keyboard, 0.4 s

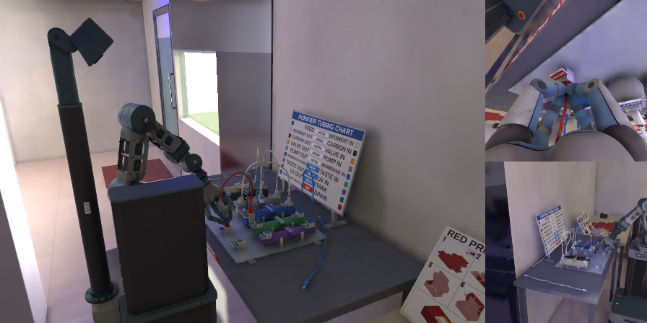R -80 662 1260, 48 87 -13, 78 -36 52, 9, tips 0 -12 156, 13 0 156, 0 15 157, -15 0 157. Base. Camera 728, -1 32 95, 100 2 0

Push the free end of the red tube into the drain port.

> a12 r24 w3 z14 thumb 0 -5 1 index 6 0 1 middle 0 6 1 ring -6 0 1
